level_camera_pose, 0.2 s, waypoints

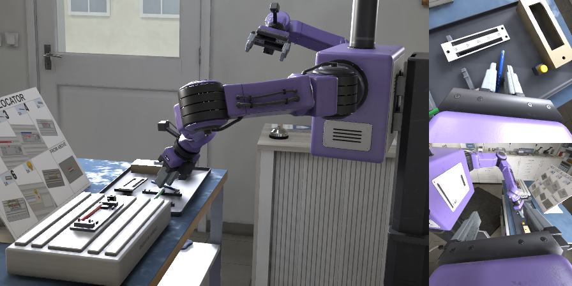R 154 145 1791, -26 32 -91, -96 -22 20, 94. L -125 482 1569, -44 79 43, 70 0 71, 21. Camera 1364, 1 23 97, 100 -2 0
R538536698474532409404478520094 L469621642456579543570500571021

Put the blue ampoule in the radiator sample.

R538536698473532409405478521094 L469620642456579542569500572000
